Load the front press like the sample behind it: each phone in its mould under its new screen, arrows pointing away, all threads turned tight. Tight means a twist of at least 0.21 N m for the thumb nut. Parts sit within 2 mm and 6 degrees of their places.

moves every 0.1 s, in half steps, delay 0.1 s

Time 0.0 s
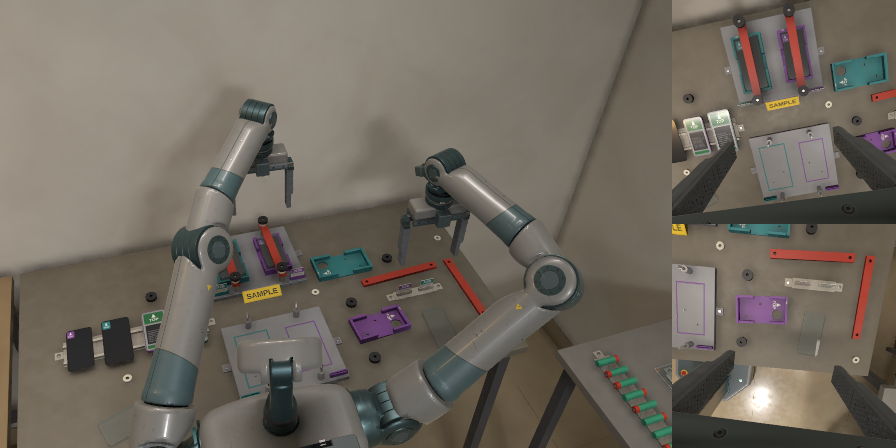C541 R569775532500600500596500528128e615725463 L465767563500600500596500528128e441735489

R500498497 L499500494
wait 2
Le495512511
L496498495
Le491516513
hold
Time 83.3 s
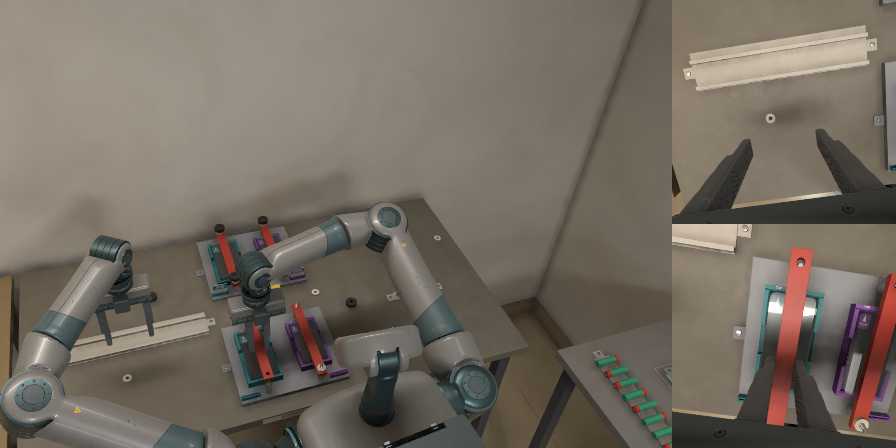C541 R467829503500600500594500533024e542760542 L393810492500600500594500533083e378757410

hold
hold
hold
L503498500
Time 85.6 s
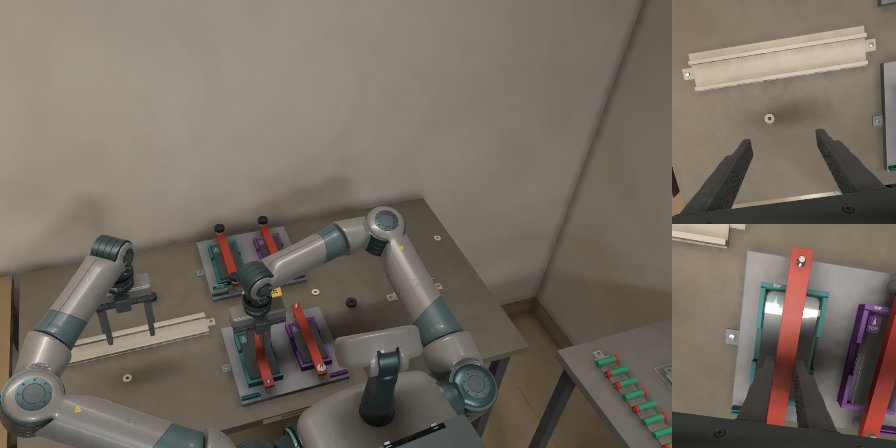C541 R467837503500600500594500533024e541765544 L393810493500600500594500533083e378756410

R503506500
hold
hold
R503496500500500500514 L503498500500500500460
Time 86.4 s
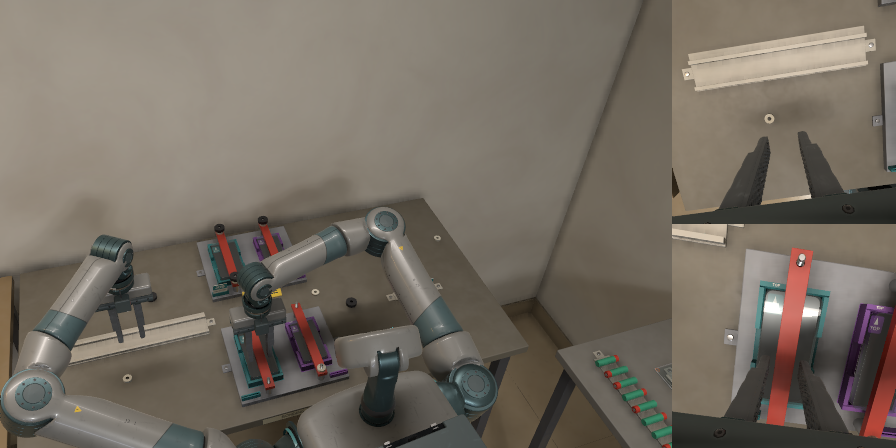C541 R467838503500600500594500533038e541766544 L393810493500600500594500533038e378756410

R518466515500498500500 L506498499
R539462535500496500500 L519500508500498500500
R561464555 L534502521500496500500
R581470576500496500500 L557508538500494500500
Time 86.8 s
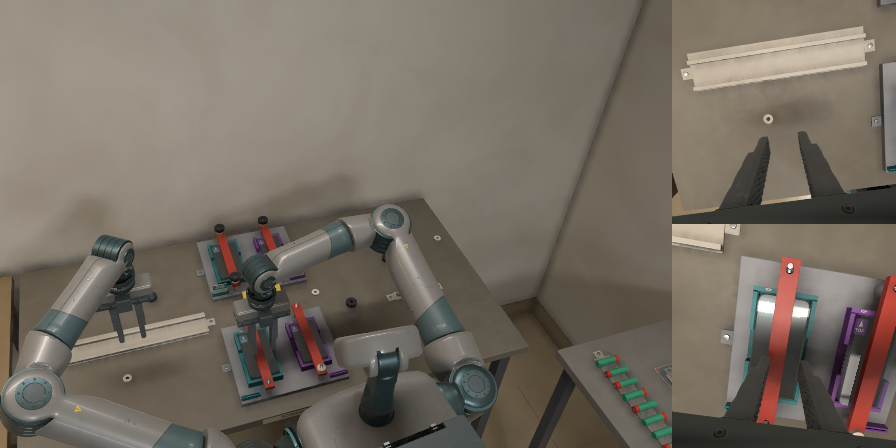C541 R470833507500600500594500534038e545764545 L394811493500600500594500534038e378756411

R596476590500496500500e612500535 L576512551500494500500e519474563
R601482596500496500500e621504534 L595516562500494500500e528468578
R605486598500496500500 L607518570e536466591
R605492598500496500500 L612522574500494500500e540470599
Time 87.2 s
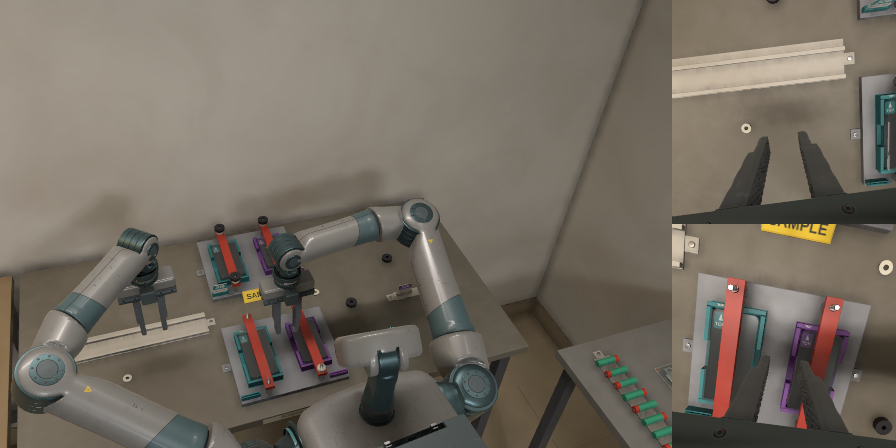C541 R485830522500600500593500537038e563763551 L407813502500600500593500537038e381752420

R606496599501496498500 L614522578e546474605
R603498600501496498500 L614522578503494500500e550478606
R605498598501496498500 L614522578503494500500e556482608
R605500598500496500500 L615522576e562486607
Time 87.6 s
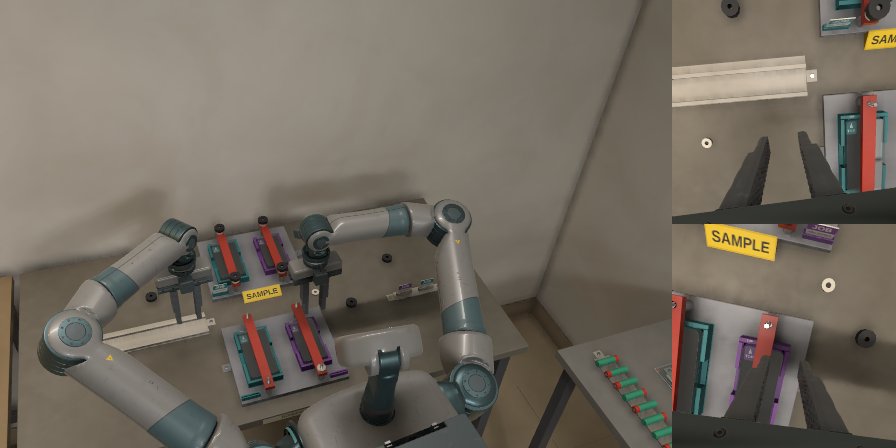C541 R502829538500600500592500539038e583766554 L425817515499600499592501540038e388747436

R606500599500496500500 L615524576501496498500e568490609
R606502599501496498500 L615524576501494498500
R603504600501496498500 L614524578
R603504600503496500500 L612524577501494498500
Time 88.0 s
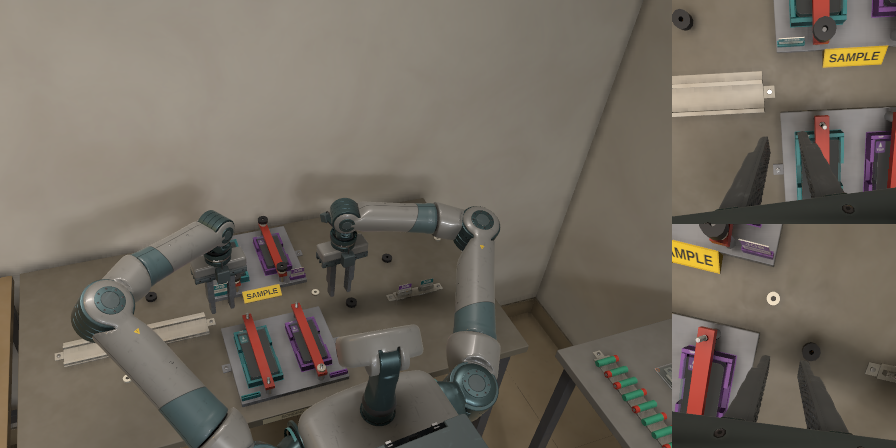C541 R519829555500600499591501541038e602771554 L444821529500600499591501542038e399745454

R602504599 L612526577e587506603
R605506598503496500500 L612526577502496501500
R603506597501496498500e569520482 L612526577502496501500
R603508597501496498500e559516483 L613526575503494500500
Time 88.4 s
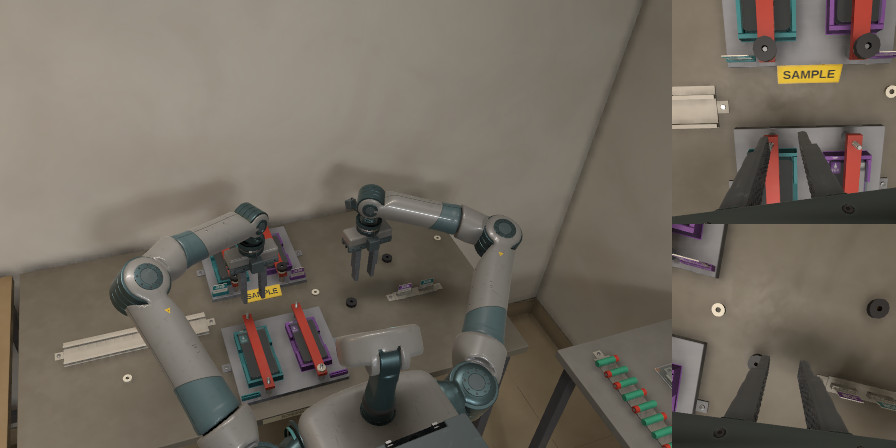C541 R536830572499600500590501543038e617776552 L462826542499600499589501545038e413745471

R602506599501496498500 L611528576501494498500
R602506599 L611528576501494498500
R602508599501496498500 L609532574501494498500e608538579
R602510599 L609534574503494500500
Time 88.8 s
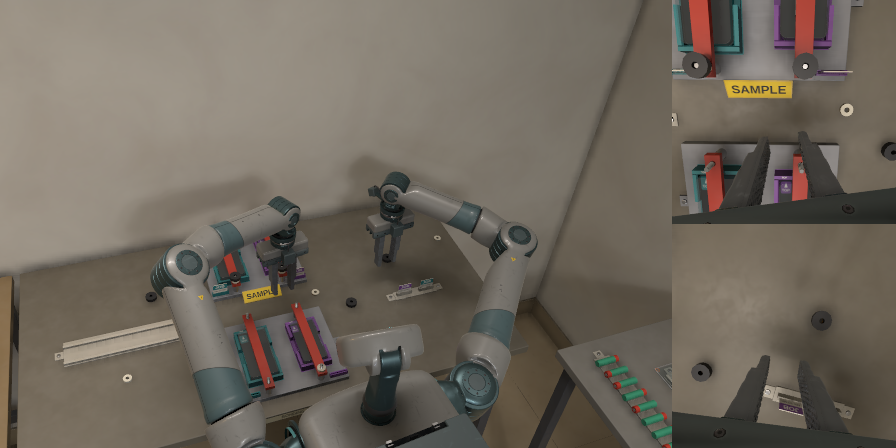C541 R553832589500600500589500545038e626778549 L481830555500600499588501548038e429749485

R601510596503496500500 L606536572503494500500
R601510596503496500500 L591540562503494500500
R600510597503496500500e502506501 L571542548
R600510597501496498500 L544542528503496500500
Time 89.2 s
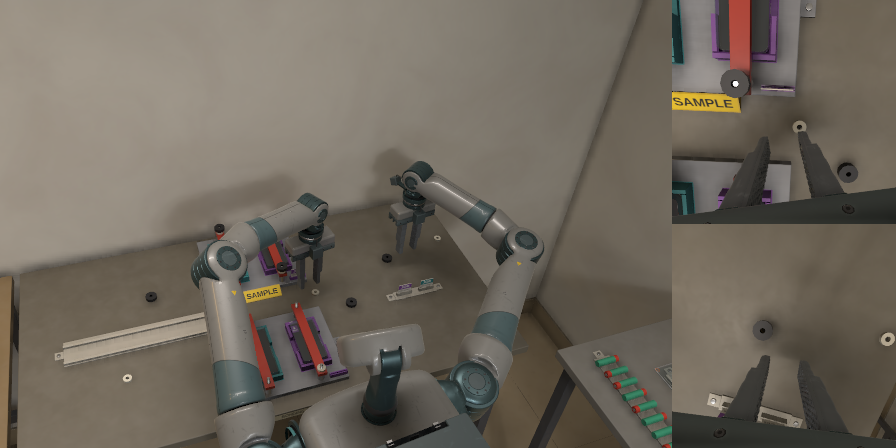C541 R570834606499600499588501547038e631782548 L498837567500600499586501551038e447756497

R600510597503496500500 L521534512
R600512597503496500500 L506522502
R598514596503496500500
R585518584504494498500 L500502497
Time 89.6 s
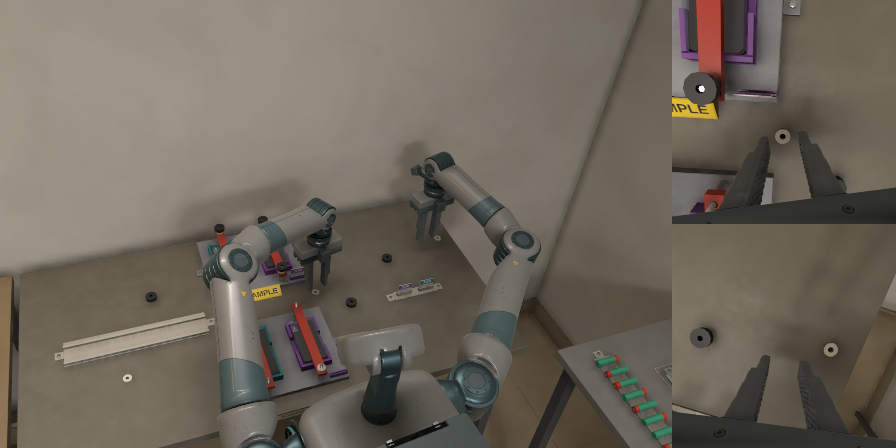C541 R587837622499600499587501549038e629783548 L502843570500600500585500552038e453761501

R569522568
R542526542504496498500
R519526521
R504520505
